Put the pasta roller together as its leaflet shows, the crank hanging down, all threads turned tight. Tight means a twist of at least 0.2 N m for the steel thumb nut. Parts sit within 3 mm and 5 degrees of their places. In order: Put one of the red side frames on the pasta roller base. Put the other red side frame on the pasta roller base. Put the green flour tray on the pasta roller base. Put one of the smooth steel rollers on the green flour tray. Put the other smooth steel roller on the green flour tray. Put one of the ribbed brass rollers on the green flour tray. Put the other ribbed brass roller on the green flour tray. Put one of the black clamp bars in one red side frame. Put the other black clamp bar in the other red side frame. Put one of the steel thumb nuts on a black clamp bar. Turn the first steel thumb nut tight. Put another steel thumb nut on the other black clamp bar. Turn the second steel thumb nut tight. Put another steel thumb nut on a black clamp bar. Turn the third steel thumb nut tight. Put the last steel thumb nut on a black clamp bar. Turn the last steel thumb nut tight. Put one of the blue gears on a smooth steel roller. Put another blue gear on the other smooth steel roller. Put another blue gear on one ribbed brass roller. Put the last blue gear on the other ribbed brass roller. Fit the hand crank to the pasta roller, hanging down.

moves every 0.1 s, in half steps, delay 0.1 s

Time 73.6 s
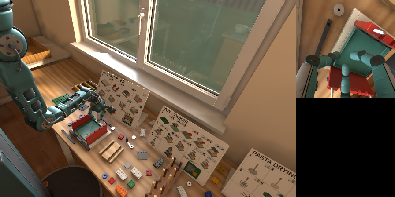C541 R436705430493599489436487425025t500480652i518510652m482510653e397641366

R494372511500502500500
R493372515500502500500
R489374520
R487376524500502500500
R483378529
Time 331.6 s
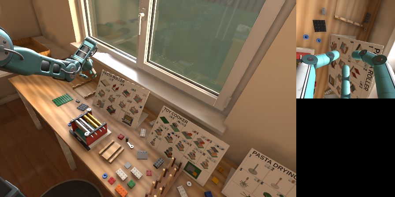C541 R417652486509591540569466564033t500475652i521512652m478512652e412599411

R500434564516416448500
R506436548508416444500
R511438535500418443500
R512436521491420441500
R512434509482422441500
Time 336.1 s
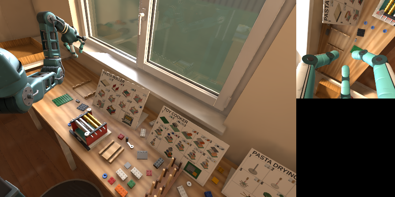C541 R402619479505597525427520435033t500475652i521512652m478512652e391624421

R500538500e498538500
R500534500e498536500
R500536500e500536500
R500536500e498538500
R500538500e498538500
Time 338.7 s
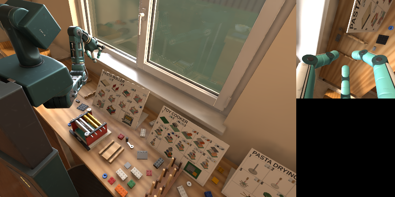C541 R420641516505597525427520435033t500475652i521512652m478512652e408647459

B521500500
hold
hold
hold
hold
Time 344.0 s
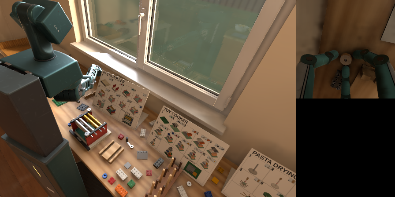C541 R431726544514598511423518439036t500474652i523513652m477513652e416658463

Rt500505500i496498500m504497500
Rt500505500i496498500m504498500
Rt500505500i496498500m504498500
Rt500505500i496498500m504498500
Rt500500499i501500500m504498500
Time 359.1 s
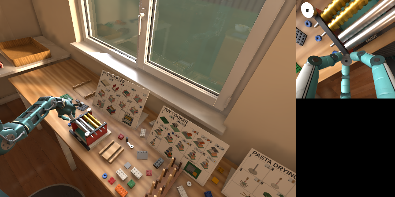C541 R400697418505599516470517406020t500483652i517510651m484509651e384627328

R498500502t501509496i487490493m512500496
R498502500t501509496i487490493m512500496
R498502498t501509496i487490493m512500496
Rt501509496i487490493m512500496
R500502498t501509496i486490492m512500495
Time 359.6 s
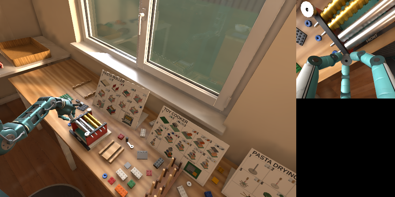C541 R400697418506599516470517406020t500483652i517510651m484509651e384627328

R503502497t501509496i486490492m512500495
Rt501509496i486490492m512500495
R502500500t501509496i486490492m512500496
R502502502t501509496i486490492m512500496
R500502502t501509496i486490493m512500496
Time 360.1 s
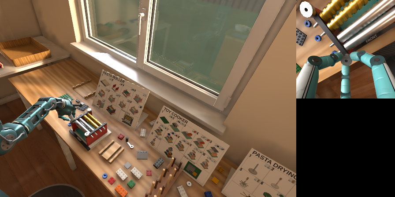C541 R400697418505599516470517406020t500483652i517510651m484509651e384627328

Rt501509496i486490492m512500495
Rt501509496i487490493m513500495
Rt501509496i487490493m512500496
Rt501509496i487490493m512500496
Rt501507497i490492495m509499497
Rt500502499i497497499m503500499
Rt500499500i501500500m499500500
Rt500499500
Rt500498500i501501500m499501500
Rt500498500i502501500m498501500
Rt500496500i503502500m497502500
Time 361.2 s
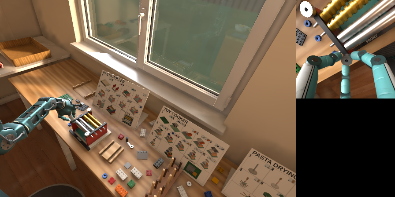C541 R400697418506599516470517406024t500481652i519511652m482510652e384627328

hold
Rt500496500
Ri499500500
Rt500498500m499501500
Ri499500500
hold
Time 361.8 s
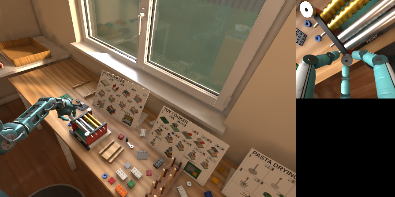C541 R400697418506599516470517406032t500476652i521512652m479512652e384627328

hold
R500500502482500506500
R501500504467498511500
R501498506475494509500
R502500502491494502500
R500500498
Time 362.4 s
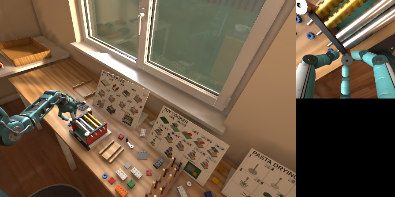C541 R400697418500600500472500404032t500476652i521512652m479512652e385627337

hold
hold
hold
R500502500500502502500t500503500i498499500m502499500
R500502500500504502500t500505500i497498500m503498500
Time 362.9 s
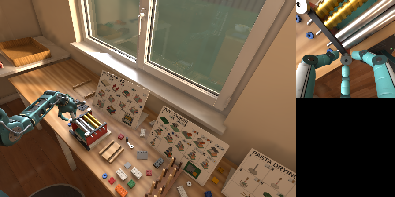C541 R400697418500600500472500404031t500476652i521512652m479512652e385627337

R500502498500506502500t500505500
R498500498500512500500t500505500i496498500m503498500
R498500498500536500500t500505500i496498500m503498500
R498500500498562500500t500500499i496498500m503498500
R500502500498582500500t500500499i501500500m504498500
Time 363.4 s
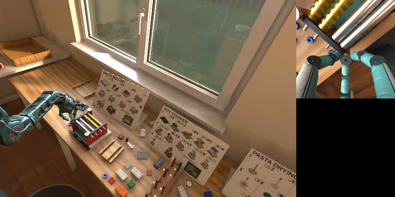C541 R400698417499600500453500412023t500481653i518510653m483510652e385626337

R500502500500596500500m504498500
R500500500500604500500i498499499m501500500
R500500500498610500500t500507497i490494496m506497497
R500500500498612500500t500513495i485491493m512493493
R500500500498612500500t500515493i483490491m515491491
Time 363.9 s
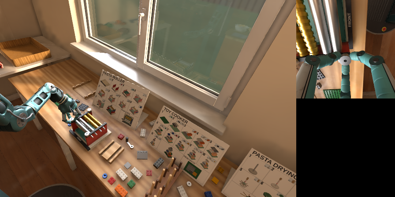C541 R400698417499600500400499495020t500480652i516509652m485508652e383623353

R498498500498612500500i484491492
R498498500500612500500
R498498500500612500500i485491492
R498498500498612502500t500513494m514491491
R498498500498612502500
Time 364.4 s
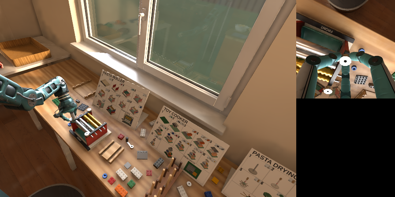C541 R400698418500600500446500584020t500481652i516509652m485508652e387614372

R498498500500612502500
R498498498500612500500
R498498498500614500500m514490492
R498498500500612502500t500513494m514490491
R498498500500612502500m514490491
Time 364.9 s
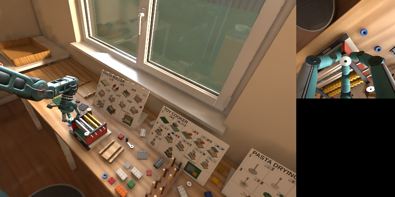C541 R400698418500600500546500589020t500481652i516509652m485508652e395610376

R498498500500612500500i485491491m514490491
R498498500502610500500i485490491m514490491
R498498500502588500500i485490491m514490491
R498498500502558500500i484490491m514490492
R498498500502542500500i484490491m513490492
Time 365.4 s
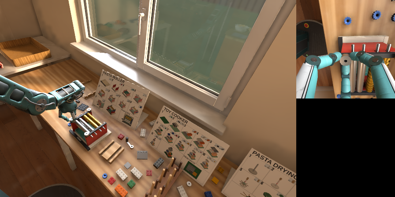C541 R400698417500600499597501523019t500481652i516509652m486508651e397617364

R500498500502538500500i484490491m513490492
R500498500502536500500i484490491m513490492
R500498500502538498500i484490491m513490492
R500498500500562498500i484490491m513490492
R500498500500592498500i484490491m513490492
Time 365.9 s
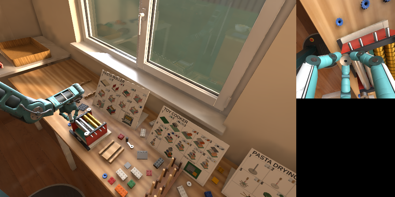C541 R400698417499600499599501490019t500481652i516509652m486508651e396620358

R500498500500610498500i484490491m513490492
R500498500502610498500i484490491m513489492
R500496502502586498500i484490491m513489492
R500496502502556498500i484490491m513489492
R500496502502538498500i484490491m513489492
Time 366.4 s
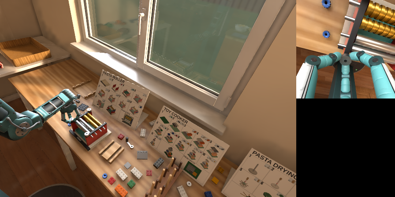C541 R400698417499600499556500417019t500481652i516509652m486508652e390625343

R502496502502532498500i484489491m513489492
R502496502500530498500i484489491m513489492
R500496502500532498500i485489491m513489491
R500498502500534498500i485489491m513489491
R502498500500548500500i485489491m513489491
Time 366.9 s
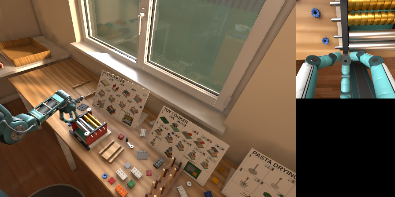C541 R400698417499600499528500404019t500481652i516509652m486508652e387626339

R502496500500560500500i484489491m513489492
R500496502502544500500i485489491m513489492
Ri485489491m513489491
Ri485489491m513488491
Ri485489491m513488491
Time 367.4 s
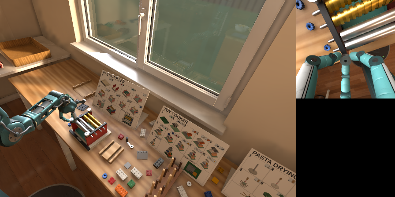C541 R400698417499600500495500400019t500481652i516509652m486508652e386627336

Rt500510495i487491493m510490493
R500498502500498498500t500504499i495497498m504496498
R500498502500494498500t500499500i501500500m499500500
R500498500500468498500
R500498500498436500500t500498500i501501500m499501500
R500500500498414500500t500497500i501501500m498501500
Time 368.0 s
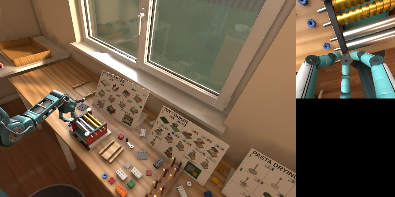C541 R400698417501600500519499402023t500480652i518510653m484509652e387626338

R502500502500402502500t500496500i503502500m497502500
R502500502500394502500t500498500i503502499m497502499
R502500502500388500500
R502500500500384500500m498501500
R500498500500382500500t500499500m498501501
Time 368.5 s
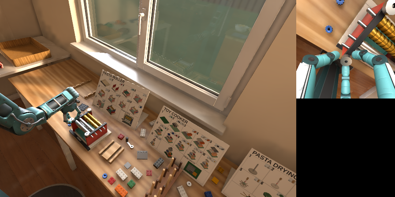C541 R400698418501600500593499463031t500476652i522512652m480511652e393623351

R500498500498382500500
R500500500498384500500
R500500502498384500500
R500500500498382500500
R500498500498382500500
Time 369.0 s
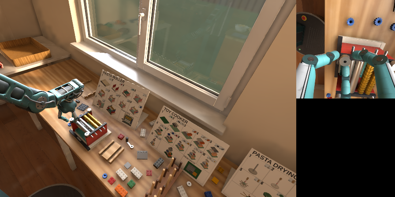C541 R400698418501600501575499566033t500475652i522513652m479512653e397613371

R498498500498384500500
R498500500498384500500
R498500500498384500500
R500500502500382500500
R500500500500382500500
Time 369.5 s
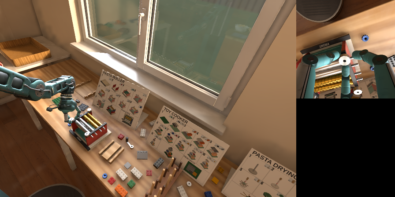C541 R400697418500600500476500597033t500475652i522513652m479512653e389611376

R498500498500384500500
R498500498500384498500
R500500498500382498500
R500500498500384500500
R500500498500384500500
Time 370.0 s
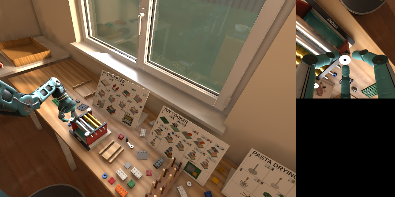C541 R400697418500600500403500523033t500475652i522513652m479512653e383621359

R498500498500384500500
R500500498500384498500
R500500498500390500500
R500500498500396500500
R502500500502404500500
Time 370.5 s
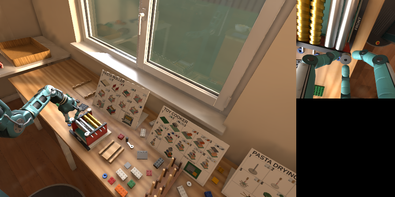C541 R400697418500600499425499434033t500475652i522513652m479512653e384625343

R502500500502414500500
R502500500502442500500
R502500500502474498500
hold
R500500500
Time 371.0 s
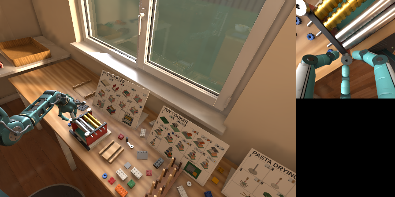C541 R400697418501600501470501405033t500475652i522513652m479512653e385627337

R500500500t500501500m501499500
R500502498498502502500t500505500i496498500m504497500
R501504496498504502500
R500502498498506502500t500505500m505497500
R498500500500510502500t500505500i496498500m505497500
R498500500500528500500t500501500i496498500m505497500
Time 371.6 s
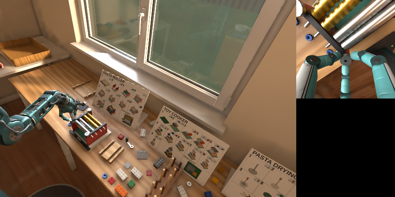C541 R400698417499600499465499406023t500481653i519511652m484509653e385626337

R500500498498554500500t500502499i498499499m503498498
R500500500498578500500t500507497i492495496m508495495
R500502502500596498500t500513494i487493493m513492492
R500500502500606498500t500512495i490494495m511493494
R500500500500610500500t500512494i489493494m512493493
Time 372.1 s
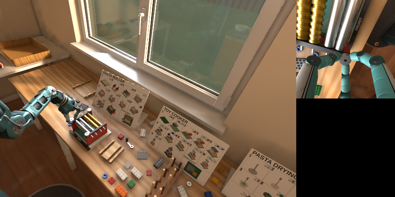C541 R400698417499600499411499454019t500481653i516509652m486508652e384625345

R500500500498612500500t500514493i488492493m513492492
R500500500498612500500i487492493m514491492
R500498500498612500500m514491492
R498498498498612500500i488492493m514491492
R498498498498612500500
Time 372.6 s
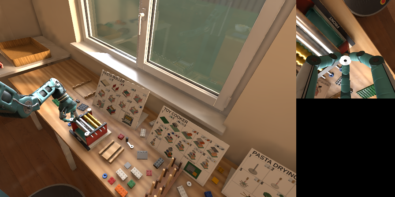C541 R400698418500600500416500554019t500481652i516509651m486508652e384617365

R498498498498612500500i488492493m513491492
R498498498498610500500i488492494m513491492
R497498497500610500500i489492494m513490492
R497498497500612500500i489491493m513490492
R497498497500612502500i488491493m513490492
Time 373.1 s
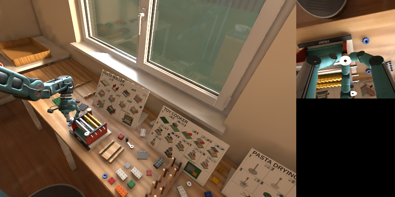C541 R401698418501600499504501600019t500481652i516509651m486508652e392609378

R497498497500612502500i488491493m513490492
R496498499502612500500i488491493m513490492
R496498499502612500500i488491493m513490492
R498498500502612500500i488491493m513490492
R498498500502612500500i488491493m513489492
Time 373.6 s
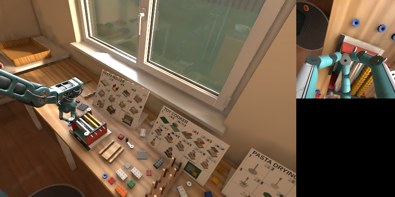C541 R400698417500600498588500547019t500481652i516509651m486508652e397614369

R498498500502614500500i488490493m513489492
R500498500502614498500i488490493m513489492
R500498500502612498500i488490493m512489492
R500498502504612499500i489490493m512489492
R500498502503614497500i489490493m512489492
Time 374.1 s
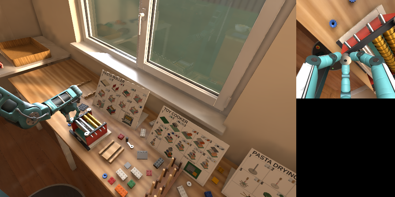C541 R400698417499600497590499457019t500481652i516509651m486508652e394622353

R500498502503610497500i489490493m512489492
R500498502505604497500i489490493m512489492
R502498502503596497500i489490493m512489492
R502496502503584497500i489490493m512489492
R499496504503566497500i489489493m512489492
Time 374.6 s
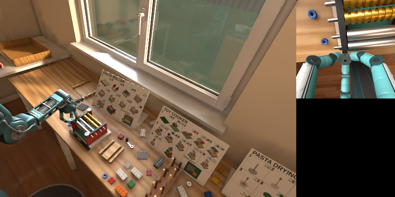C541 R400698417499600497517498401019t500481652i516509651m486508652e387626339

R499496504504534499500i489489493m511489492
Ri489489493m511489492
Ri489489493m511489492
Rt500514493i489489493m511489492
Rt500509496i493493496m507493496
